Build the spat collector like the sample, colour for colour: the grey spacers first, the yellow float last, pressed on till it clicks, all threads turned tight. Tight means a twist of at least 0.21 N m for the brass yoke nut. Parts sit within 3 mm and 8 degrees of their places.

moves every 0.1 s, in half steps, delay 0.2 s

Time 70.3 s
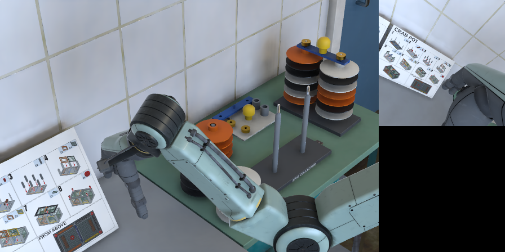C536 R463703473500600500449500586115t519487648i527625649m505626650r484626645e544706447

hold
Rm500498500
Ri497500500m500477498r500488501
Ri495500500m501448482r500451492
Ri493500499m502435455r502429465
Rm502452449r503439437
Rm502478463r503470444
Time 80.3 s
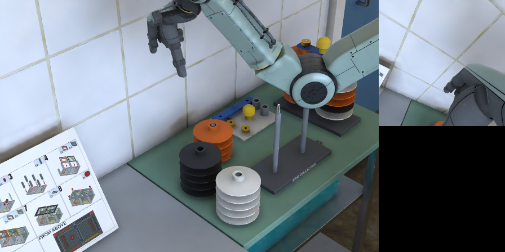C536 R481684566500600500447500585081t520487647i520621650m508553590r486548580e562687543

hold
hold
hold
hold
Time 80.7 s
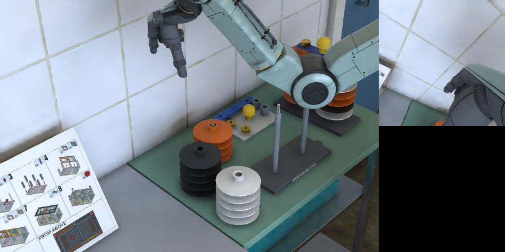C536 R481684565500600500447500585081t520487647i520621650m508553590r486548580e561687542

R513516517t500501500i499500500 B500500500
R522536540501500498500t500504501i500496500
R531550557t500508501i500493500
R538560568501498498500t500510501i500490500
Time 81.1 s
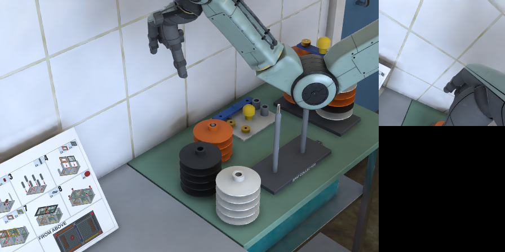C536 R482687568500600500447500585080t520488648i519620650m508553590r486548580e564691544

R541564570502500497500t500511501i500490500
R544564570t500511500i500490500
R544564570502502497500t500511500i500490500
R544564570502504497500t500510500i500489500
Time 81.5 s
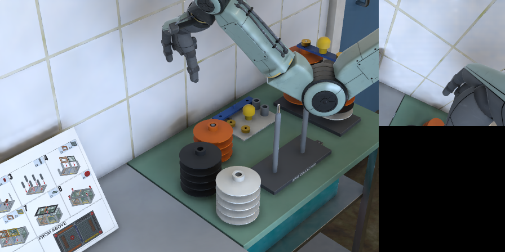C536 R491700583502600501446500584062t520499649i520608650m508553590r486548580e574701552

R544562570502506497500t500510500i500489500
R546562571502506497500t500510500i500489500
R548562570504508498500t500509500i500494500
R549560568504512498500t500509500i500495500
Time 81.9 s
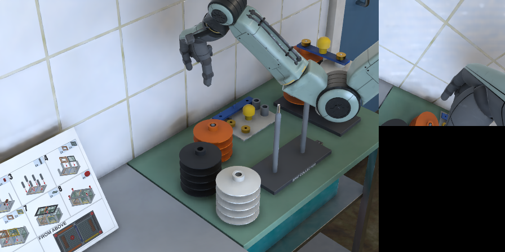C536 R501714598505600502449500586042t520512649i520595650m508553590r486548580e585709558

R549560568502514497500t500499500i500499500
R548560570503514495500t500502499i500493499m500500499r500500498
R548560570503514495500i500498500m500499500r500500499
R549560568502518497500t500505500i500498500m500500501
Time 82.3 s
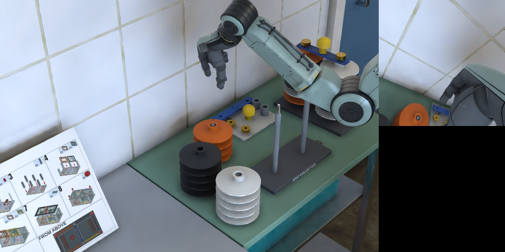C536 R512728614507600503457500590033t520519649i520589650m508553590r486548580e595715562

R551560569502520497500t500505500m500500501r500500501
R550556571502520497500
R551556569502522497500i500496500m500500499
R551558569502524497500t499500500i500499500m500501500
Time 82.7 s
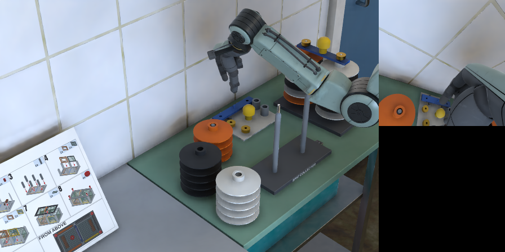C536 R523741630511599503470501595027t520523649i520587650m508552590r486548580e601717565

R550558571502524497500t500501500i500498500
R549556573502524497500i500501500m500500501
R549556573502526497500t500501500i499501500
R547556572501526498500
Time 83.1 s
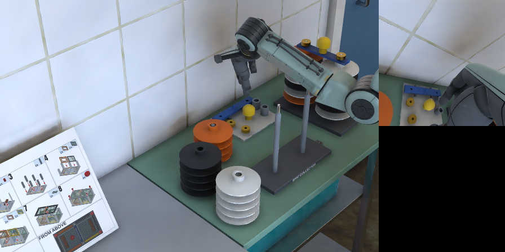C536 R535755646514599501488501599025t520525648i520586650m508553590r486549580e604717570

R547558572501526498500
R546558573504526498500
R543560571503524499500
R539558566501522498500
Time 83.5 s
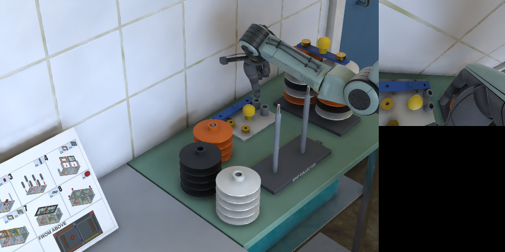C536 R546768662516599498508501600025t520525648i520587650m508552590r486549580e604714578

R528550550501516498500
R515540533503510499500
R507522516502506501500
hold
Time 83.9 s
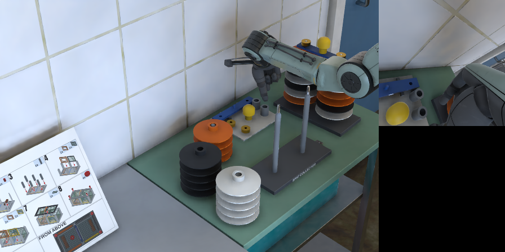C536 R554780675517598495523501597025t520525648i519587650m508552590r486549580e600708587

hold
hold
R500500500
R498510503
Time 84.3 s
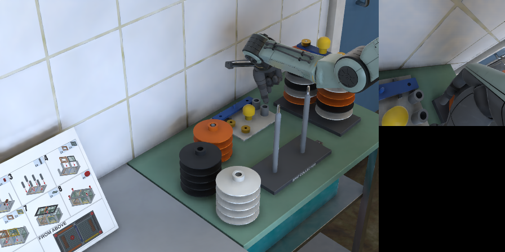C536 R554782676516599495525500597025t520525648i519587650m508552590r486549580e600708587

R496526510
R495538511
R496544507
R498542503t500503500i501495500
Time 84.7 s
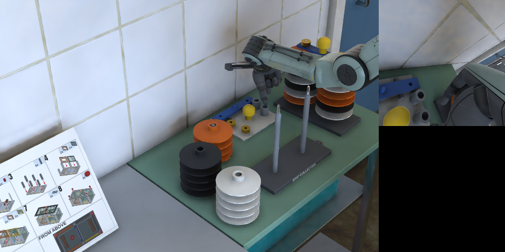C536 R554786677517599495524500597025t520525648i519587650m508552590r486549580e598705590

R500534500t500504500i501494500
R500524500t500504500i501494500
R500516500t500504500i500494500
R500508500t500503500i500494500
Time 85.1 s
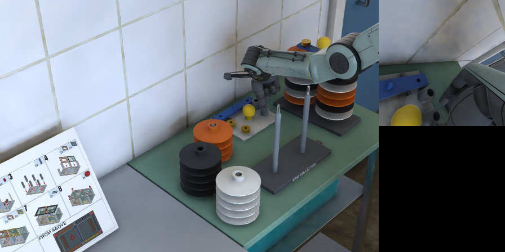C536 R553795678517598495524501597020t520528648i520582650m508552590r486549580e594700594

Rt499503500i500494500
Rt500504500i501494500
Rt500504500i501494500
Rt501502500i501496499m500500499
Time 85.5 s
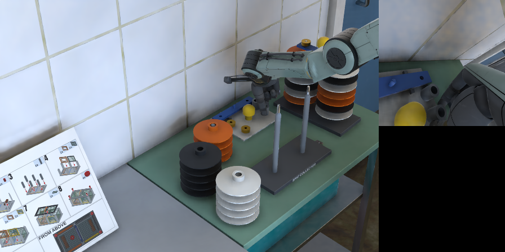C536 R553796678516599496524500597014t519531649i521576650m508552590r486549580e594699595

R500490500t501506498i501493497m500500497r500500497
R498474499t501510497i501490496m500499496r500500496
R498464492501498498500i501491497m500500496
R498460480501494498500t501511498m500500496r500500497
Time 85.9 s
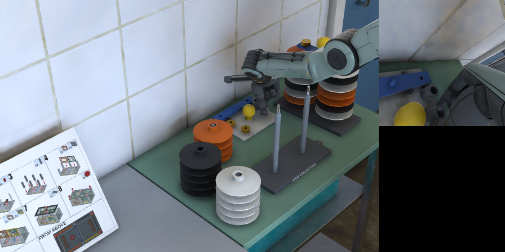C536 R553794678516599496524500597012t520532649i521573650m508552588r486549578e595701593

R499460471500492500500m500500496r500500497
R499458467500492500500m500500496r500500497
R499456460498490499500m500500496r500501497
R500454455498488499500m500500496r500501497
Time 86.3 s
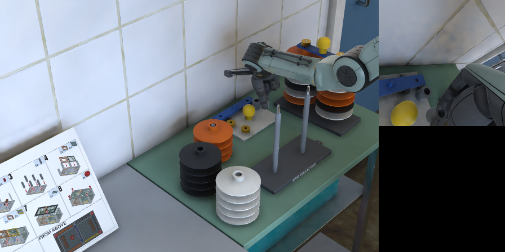C536 R553785673517599497520500598011t519533648i521573650m508552583r486549574e602710584

R499452452500486500500
R500446446500484500500t502510498m500500497r500501497
R504442441498480499500
R505438435498476499500m500501497r500501497
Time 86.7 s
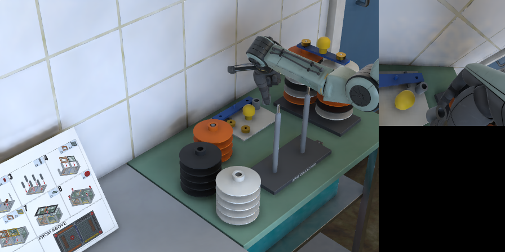C536 R552775663517599499510499599011t519533648i521573650m508552579r486550571e609718574

R506436429498474499500
R508434427498470499500
R507434424498468499500
R507436424498468499500
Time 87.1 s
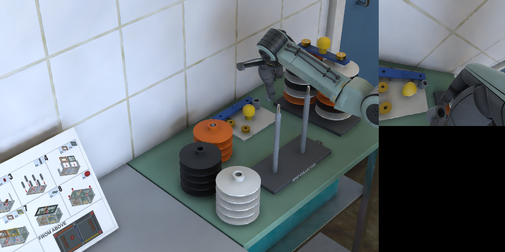C536 R554760648517599502491499600012t519533648i521573650m508553576r486551568e618724563

R506438422498466499500
R505440420498466499500
R503442419498466499500
R500446416498466499500
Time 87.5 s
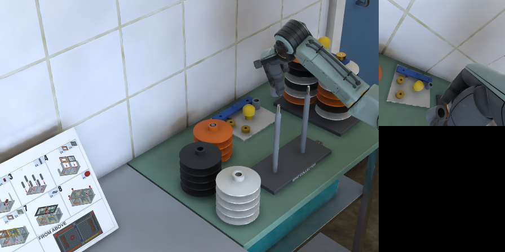C536 R555746631515599507466499594012t519533648i521573650m508553576r486551568e625727555

R499450415498468499500
R493458416498472499500
R490470421497476498500
R489488442497482498500
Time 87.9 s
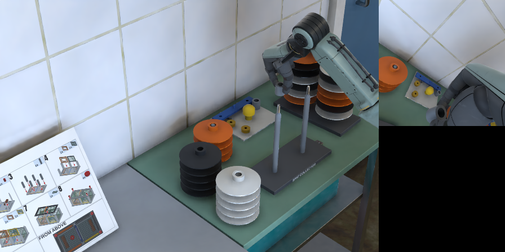C536 R555734613513598511444499583012t519533648i521573650m508553576r486551568e629728550

R490504463498490499500
R494506482
hold
hold
